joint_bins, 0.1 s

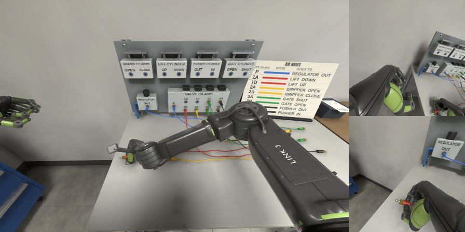R joints 89 1 -109 104 -146 56 -52, 400 199 857, -7 51 -86, 99 16 1, 0, tips 17 35 106, 19 56 108, 7 44 67, -10 40 59, -21 40 54. L joints 86 102 -73 98 -46 57 -163, 409 431 1087, 14 -78 -61, -98 -17 -1, 15, tips 17 -25 106, 17 -68 108, 7 -43 74, -10 -40 66, -21 -39 60. Torso joints 363. Base. Camera 106 2 1341, 76 -1 -65, -2 -100 0

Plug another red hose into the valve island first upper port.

132 129 135 134 135 143 137 0 128 128 128 128 128 128 128 128 128 128 128 128 128 128 128 128 128 128 128 128 128 128 41 128 128 128 128 128 128 128 128 128 128 128 128 128 128 128 128 128 128 128
